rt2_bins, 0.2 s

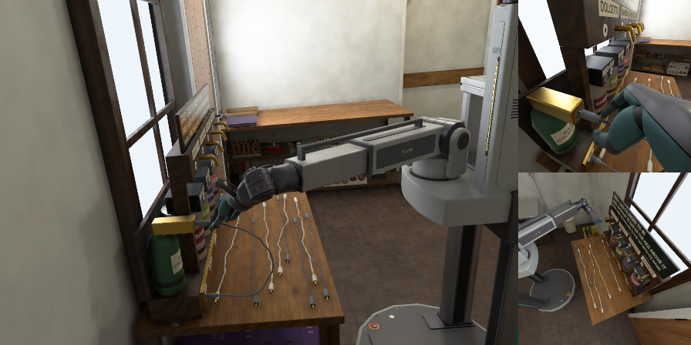R 786 247 293, 62 5 -78, 8 -100 0, 9, tips 15 29 122, 16 70 123, 6 36 87, -9 31 79, -18 32 70. Base. Camera 620 1231 798, 2 -94 -34, -100 1 -8

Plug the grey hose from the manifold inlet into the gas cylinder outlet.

0 128 128 128 128 128 128 242 128 130 128 128 128 128 128 128 128 128 128 128 128 128 128 128 128 128
